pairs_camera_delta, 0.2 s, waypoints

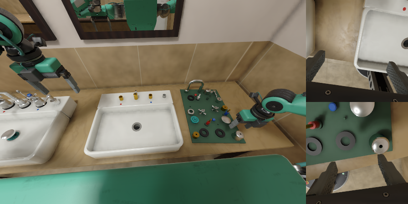R 452 125 532, 0 62 78, 100 1 -1, 72. L -361 -46 400, 0 64 77, 100 -6 5, 110. Base. Camera 630, 0 -64 -77

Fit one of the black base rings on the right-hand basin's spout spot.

R: position x=+2 y=+6 z=+2 rotation rx=-0.1 ry=+0.0 rz=+0.0 | L: position x=+0 y=+0 z=+1 rotation rx=+0.0 ry=+0.1 rz=-0.2 | base forward=+1 left=+0 turn_left=+0.0
